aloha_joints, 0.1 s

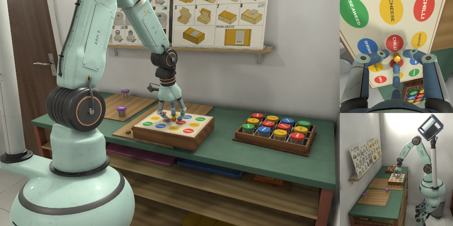R joints 12 13 128 8 22 16, 394 -82 84, 18 -2 -98, 81 -57 16, 36, tips 0 -26 147, 22 13 146, -22 13 147. Torso joints 280. Base. Camera -564 -574 535, 82 43 -37, 45 -89 -5
[0.212, 0.222, 2.226, 0.132, 0.386, 0.284, 0.25, 0.000, -0.026, 0.147, 0.022, 0.013, 0.146, -0.022, 0.013, 0.147, 0.280, 0.000, 0.000, 0.000]

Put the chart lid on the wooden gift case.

[0.211, 0.234, 2.229, 0.136, 0.368, 0.281, 0.25, 0.000, -0.026, 0.147, 0.023, 0.013, 0.146, -0.022, 0.013, 0.147, 0.280, 0.000, 0.000, 0.000]
